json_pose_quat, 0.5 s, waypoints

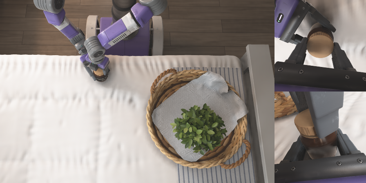R 509 -111 36, 79 55 -26, 57 -82 1, 70. L 506 -113 95, 0 0 -100, 45 89 0, 58. Camera 1059 25 1399, -32 3 -95, 1 100 3
{"right": {"position": [0.509, -0.111, 0.036], "rotation": [0.181, -0.755, -0.240, -0.582], "gripper": 0.070}, "left": {"position": [0.506, -0.113, 0.095], "rotation": [0.002, 0.232, 0.973, -0.001], "gripper": 0.058}}

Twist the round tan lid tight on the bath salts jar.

{"right": {"position": [0.509, -0.109, 0.036], "rotation": [0.195, -0.751, -0.255, -0.577], "gripper": 0.094}, "left": {"position": [0.504, -0.113, 0.095], "rotation": [0.001, 0.299, 0.954, -0.001], "gripper": 0.080}}
